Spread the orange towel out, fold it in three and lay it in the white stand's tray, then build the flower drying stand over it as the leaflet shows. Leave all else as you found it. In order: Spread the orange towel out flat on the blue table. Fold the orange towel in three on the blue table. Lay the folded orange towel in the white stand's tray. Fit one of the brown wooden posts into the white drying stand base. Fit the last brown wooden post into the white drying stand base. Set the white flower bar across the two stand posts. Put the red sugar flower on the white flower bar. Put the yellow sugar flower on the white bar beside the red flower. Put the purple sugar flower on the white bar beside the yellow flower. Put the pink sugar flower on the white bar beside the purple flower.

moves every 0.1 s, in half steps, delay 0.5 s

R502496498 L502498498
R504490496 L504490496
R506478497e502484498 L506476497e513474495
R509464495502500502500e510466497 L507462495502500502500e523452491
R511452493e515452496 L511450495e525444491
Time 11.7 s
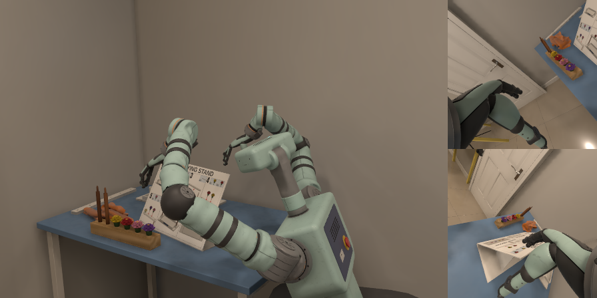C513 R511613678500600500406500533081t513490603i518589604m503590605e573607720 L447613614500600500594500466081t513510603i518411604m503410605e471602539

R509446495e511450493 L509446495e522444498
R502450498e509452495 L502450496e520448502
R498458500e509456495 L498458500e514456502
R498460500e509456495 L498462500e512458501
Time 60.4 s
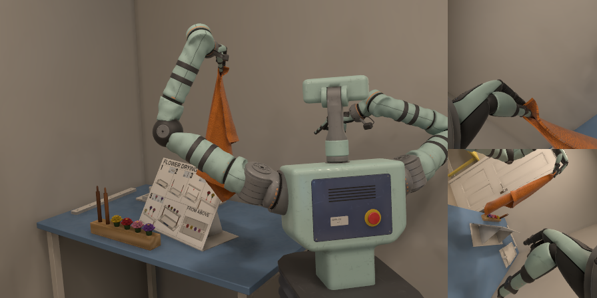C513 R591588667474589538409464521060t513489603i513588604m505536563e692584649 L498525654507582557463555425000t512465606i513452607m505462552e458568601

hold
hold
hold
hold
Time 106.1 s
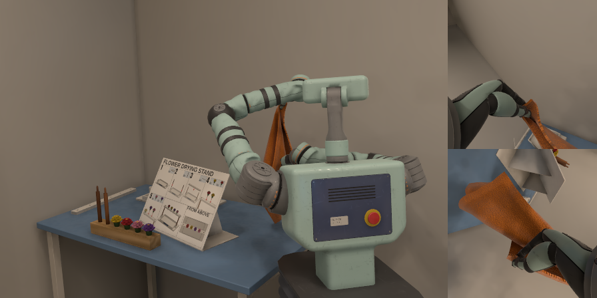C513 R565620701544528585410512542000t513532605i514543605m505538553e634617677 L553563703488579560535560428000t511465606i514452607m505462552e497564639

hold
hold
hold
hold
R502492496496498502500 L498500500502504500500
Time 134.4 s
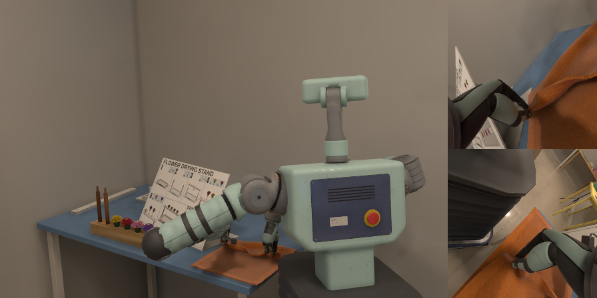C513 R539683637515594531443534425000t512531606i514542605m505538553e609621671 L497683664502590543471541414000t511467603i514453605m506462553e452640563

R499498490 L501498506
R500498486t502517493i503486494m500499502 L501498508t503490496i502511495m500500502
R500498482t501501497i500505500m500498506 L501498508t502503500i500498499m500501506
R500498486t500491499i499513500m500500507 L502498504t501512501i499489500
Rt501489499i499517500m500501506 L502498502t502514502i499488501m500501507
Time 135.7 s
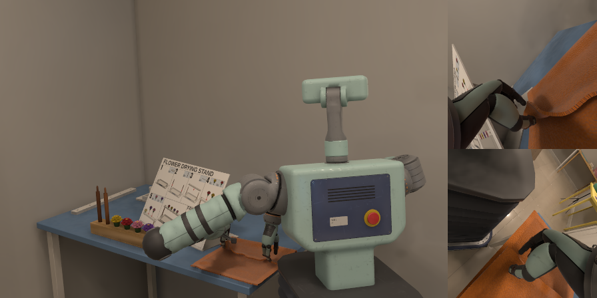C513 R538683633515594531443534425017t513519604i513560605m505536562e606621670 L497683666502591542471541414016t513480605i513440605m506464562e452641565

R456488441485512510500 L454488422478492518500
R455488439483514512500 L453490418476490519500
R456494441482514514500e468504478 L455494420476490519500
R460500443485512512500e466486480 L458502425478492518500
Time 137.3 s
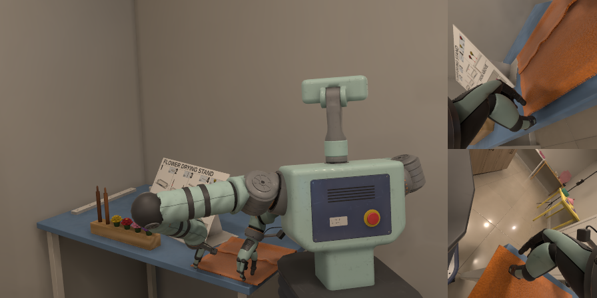C513 R516686603505599510429511430015t513520604i513559605m505536562e587624657 L474686630480597516475511404015t513480605i513441605m506464563e451608543

R502510498 L505512507
R502510498 L502512500
R500508498 L500514498
L498510498
R500502502 L498506498t504500501
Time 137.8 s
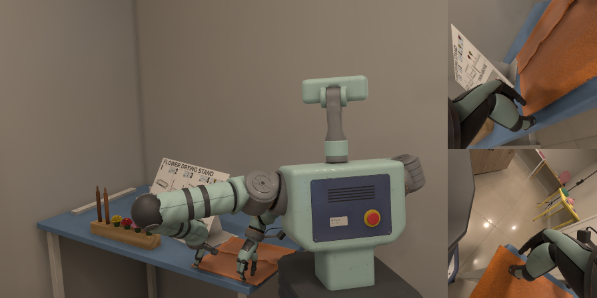C513 R515687603505599509429510431015t513520604i513559605m505536562e587625657 L475688631479596516475510404015t513480605i513441605m506464563e450612544

L498504500
Lt505501501
R504502502t500504500i500497501 L500502500t503496500i500505500
R506502505 L500502502t503495500
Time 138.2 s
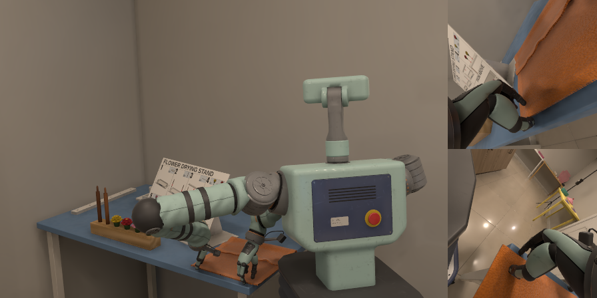C513 R516689603505599509428510431014t513520604i513558605m505536562e587627656 L476689632478596516475510404015t510480604i513441605m506464563e450613545

R505502507t500504500 L501502506i500505500
R507502509t500504500i500494500 L503502508i500506500
R507502509t499504500i500492499 L503500506t502495500i500505500
R507502507i500492499 L503500506i501506500
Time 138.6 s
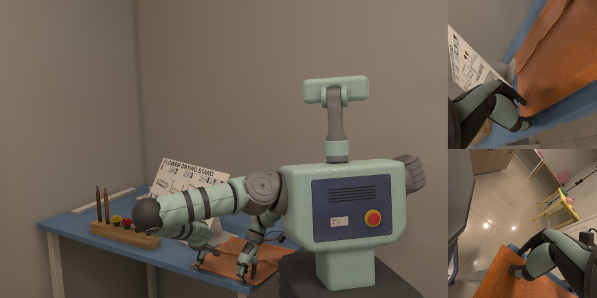C513 R515689603505600509429509431014t513520604i513557605m505536562e587627656 L476689631478596515475510404014t510479604i513441605m506464563e450613545

R507500507t500504500i501493499 L503500506t502495500i501506500
R508500505t500504500i501494500 L503500506t502494500i500506500
R508500503i501495500 Lt502494500i500506500
Rt500504500i501495500 Lt502494500i501506499
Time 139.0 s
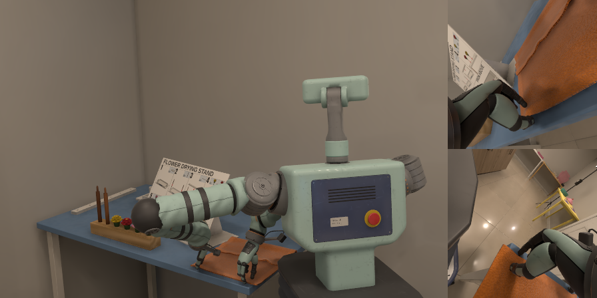C513 R516689604505600509428509431009t513525604i513556606m505536562e588627657 L476688633478596516475510404009t510478604i513448606m506464563e450613546

Rt501504500i501493499 L500502500t502493499i501506498
Rt501504500i501493499 Lt502491499i501503499
R502502500t501505500i501493498 L500502498t502494499i500503499
Rt501506500i500497499 Lt503488496i502510496m500500499
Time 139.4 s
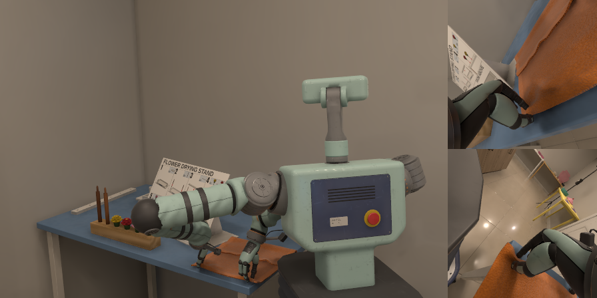C513 R517689605505599509428510431001t512529604i513549606m505536562e589626658 L476688634478596516475510404002t511474605i514454606m506464563e450614547

Rt501505499i501492498 Lt503481493i503518492m500500497
Rt502513495i502484494m500500498 Lt504476490i504522489
Rt503520491i504476490m500500497 Lm500500497
Rt504522490i505476488 Lm500500497
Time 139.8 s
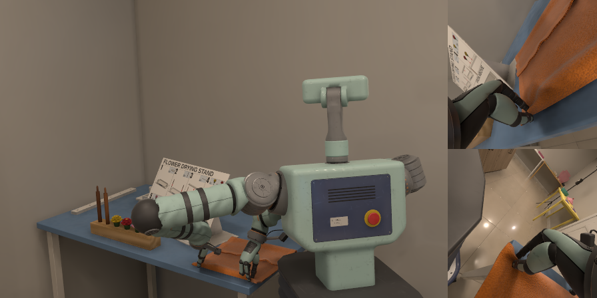C513 R517689605505599509428510431000t512531605i514546606m505536562e589626658 L477688634478596516475510404000t511472605i514456606m506464563e450614547

Rm500500497
R504496500t503523490m500500497 L502498500m500500497
R506490505 L504490502498500500500
R509478509498500502500m500500497 L507478507m500500497
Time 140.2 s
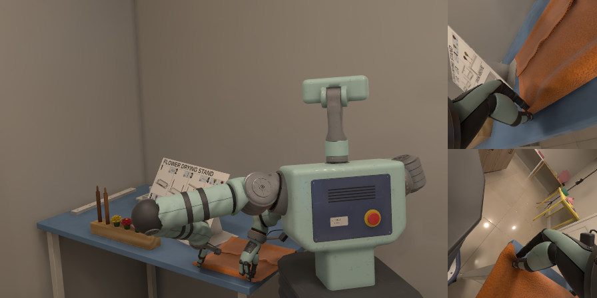C513 R517689605505599509428510431000t512532605i514545606m505536561e589626658 L477688634479596516475510404000t511471605i515457605m506464560e450614547

R513462513 L511464513496500502500t503480492i503519491
R516454518496500504500m500500497 L514454518496500502500t502486495i502513495m500500498
R518452518496500504500 L514452520496500502500t502488496i501511496m500499498
R520454522496500504500m500501498 L518454522496500502500
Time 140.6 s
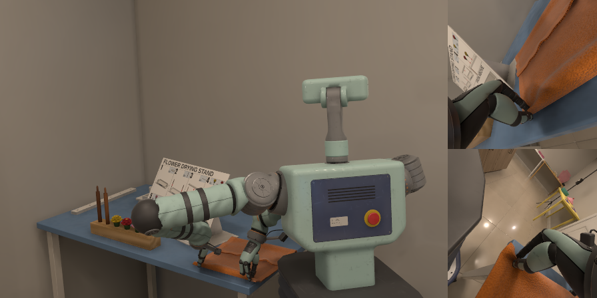C513 R518688605505599509429510431000t512532605i514544606m505536558e590626659 L477688634479596516475510404000t512471605i515457605m506464557e449613548

R523460527494500503500 L521460527494500501500
R528468533492500503500 L522468533492500501500
R532476542491500505500m500501499 L526476539492498503500
R533480546491500505500 L530478542492498503500t502485496i502511496
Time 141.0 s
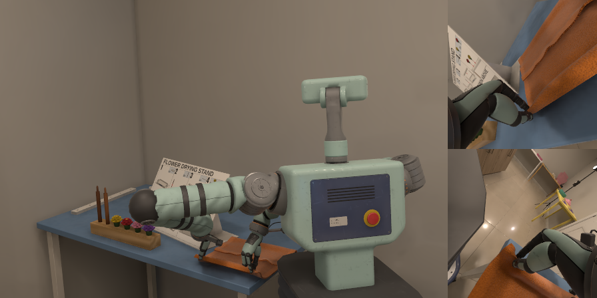C513 R520681609503600507428507431000t512532605i514544606m505536555e595621664 L479681638478597513475507403000t511472605i514458605m506463554e447605555

R533482544491500505500 L534478542490502501500t503486496i502510496
R535486544491500507500 L534482542490502503500
R535488546491500507500 L533486544492500503500
R535494546491498505500 L533492544492500503500t502486496
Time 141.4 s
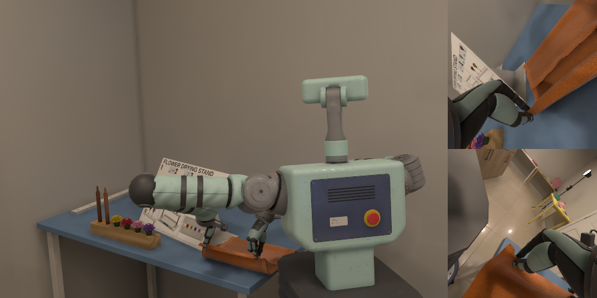C513 R525673616500600502428501431000t512532605i514544606m505537553e605620670 L483673644477597507476502403000t511473605i514458605m506463553e445604566

R535504546489498505500 L531500544490500503500
R535510544489500507500 L531508544490500503500
R535512544489500507500 L531510544490500503500
R534514542491500507500 L530512540490500503500
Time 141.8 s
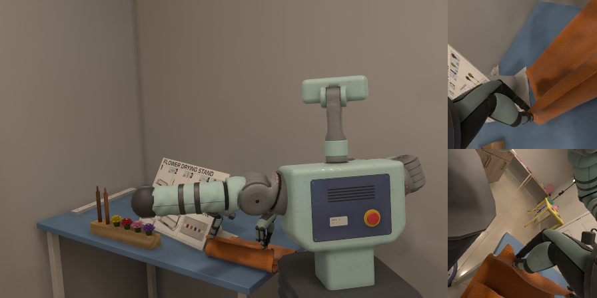C513 R532670626495600495428492431000t512532605i514544606m505538552e618622674 L489670654475597500476493403000t512472605i515458605m506463553e445618579

R528518537491500507500 L526516533492502503500
R523522531491500505500 L521518527492500503500
R519522524494500503500 L518522522494500503500
R516520518496500502500 L514520516496500502500
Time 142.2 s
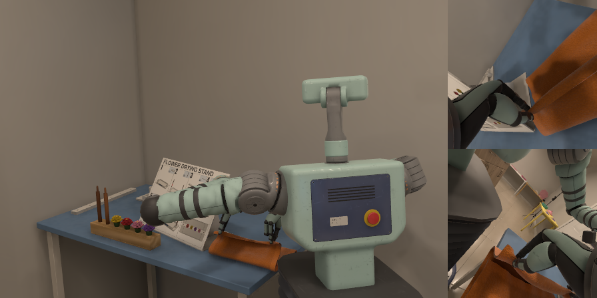C513 R539671637490599487429483431000t512532605i514544606m505538552e631629674 L496671664473596492476485404000t512472605i515458605m506463553e449628595

R511514511498500502500 L509512509498500502500
R508506505 L506506505
R504500500 L504500502500500500500
hold
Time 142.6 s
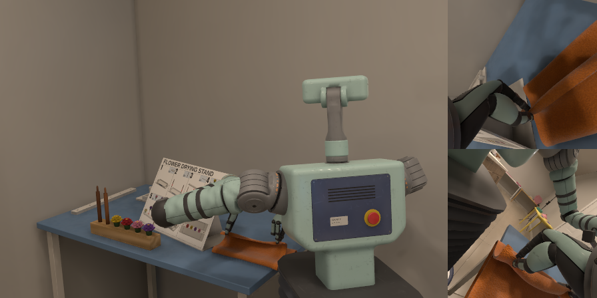C513 R544676645485597480430475433000t512532605i514544606m505538552e638635672 L501676671471594484477477406000t512472605i515458605m506463553e455633606

hold
hold
R506498503 L504496500
R509496509 L506496503
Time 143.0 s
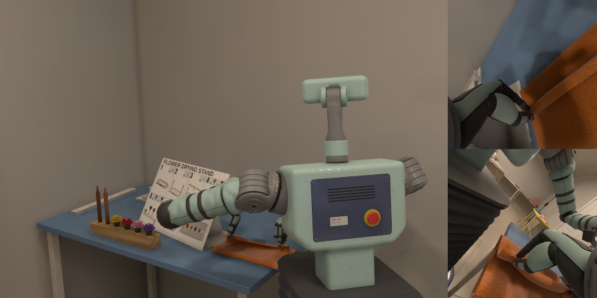C513 R546679647484596478431473433000t512532605i514544606m505538552e640637671 L503679673470594483477475406000t512472605i515458605m506463553e456635608

R512496515 L509496507
R516496518t503521491i504478489 L511496509
R513498513t502514494i503486494m500499502 L509496507t502491497i500504498m500500502
R507498509t501499499i500502499m500498506 L506496503t501500499i498492501m500501506
Rt501489500i499517501m500499506 Lt501507499i498482501
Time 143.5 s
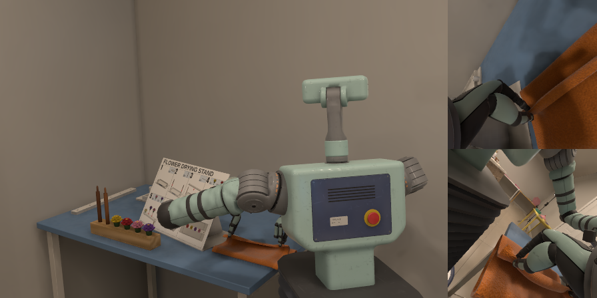C513 R547679648484596478431473433000t512532605i514544606m505538552e641637671 L503679674470594483477475406000t512472605i515458605m506463553e457635609

Rt501488500i499516500m500499507 Lt501509499i498483500m500500505
Rt501488500i499515499m500499503 L502498498
R504496500t500494500i500505499m500499503 L504498502t500504500i500496499m499500502
R511496509t500498500i500501500m500500502 L509496511
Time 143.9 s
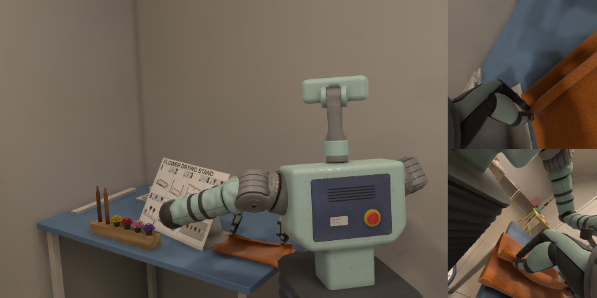C513 R549679652484596478431473433000t512532605i514544606m505537553e642637671 L504679675470594482477475406000t512472605i515458605m506463554e458636611

R518496520i500499500m500501502 L518496520i500501500m500500502
R525492525t500501500 L525490525m500500502
R530484523i500499500 L530480523
R529468509 L533466508500500500500
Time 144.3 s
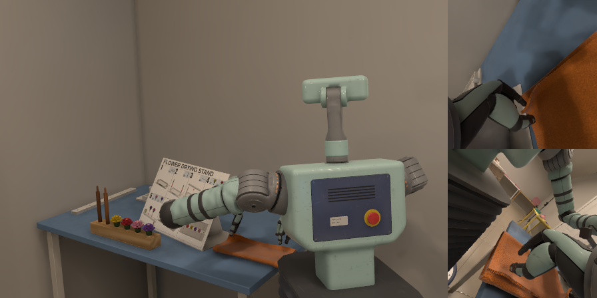C513 R549679652484596478431473433015t513520604i513559605m506536560e643636671 L504679676470594482477475406015t513480604i513441605m506463560e458636611

R525454495 L531456491
R519458490 L522458486
R513470491 L513468487
R507484495 L509482493
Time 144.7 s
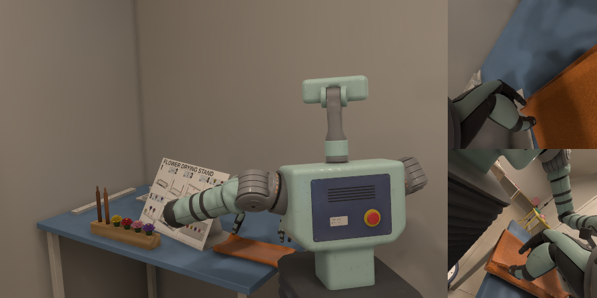C513 R553677657484596478431473433016t513520605i513559605m506536562e647635671 L508678680470594482477475406016t513481604i513441605m505463562e462636617

hold
R500498498
hold
hold
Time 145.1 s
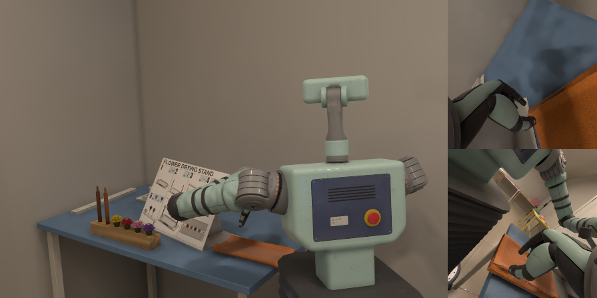C513 R558670657484596479431474433015t513520604i513559605m506536562e651630672 L514670680470594482477475406016t513481604i513441605m505463562e463632621

B499500499
B493498493
B482496482
B469494470
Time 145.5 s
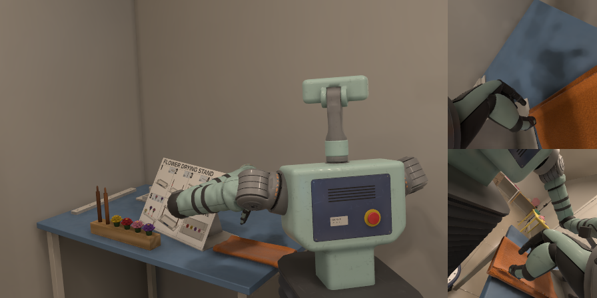C513 R559669656484596478431473433015t513520604i513559605m506536562e651630672 L515669679470594482477475406016t513481604i513441605m505463562e463631621

B457492459
B448490451
B442490445
B440490443
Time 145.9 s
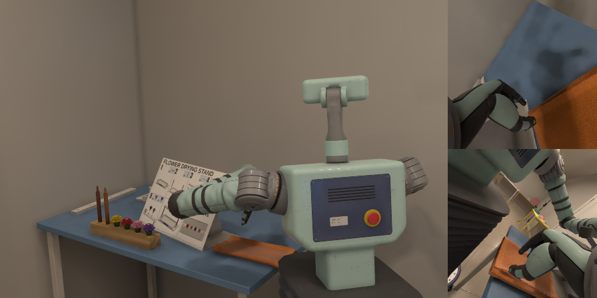C513 R562669654484596478429473435015t513520604i513559605m506536562e656630667 L518670679470594482474474407016t513481604i513441605m505463562e466631621

L498500502 B442490444
B446490448
B453491454
B463493464
